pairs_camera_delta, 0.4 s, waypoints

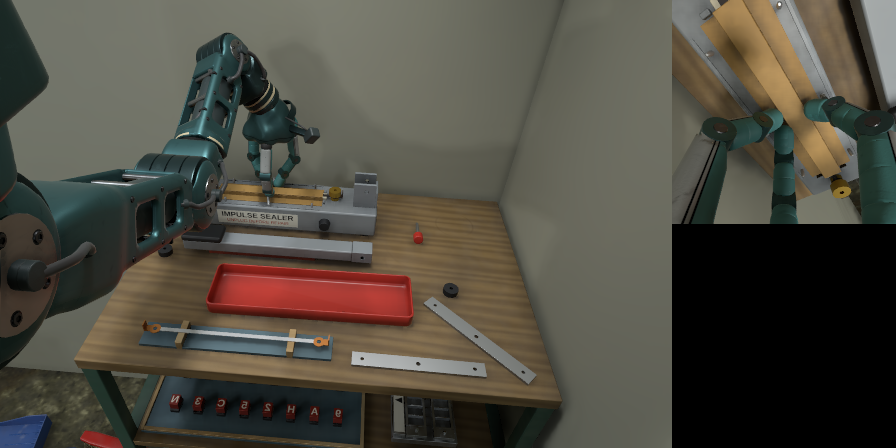R -120 -80 882, -4 82 58, -90 22 -38, 17, tips 0 -10 153, 25 14 152, -9 5 153. Base. Camera 574, 4 -78 -63

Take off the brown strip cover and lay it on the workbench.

position x=+0 y=+0 z=+1 rotation rx=+0.1 ry=+0.0 rz=+0.0 grip=-17 thumb thumb_x=+0 thumb_y=+5 thumb_z=+0 index index_x=-4 index_y=-2 index_z=+0 middle middle_x=+4 middle_y=-3 middle_z=+0 | base forward=+0 left=+0 turn_left=+0.0
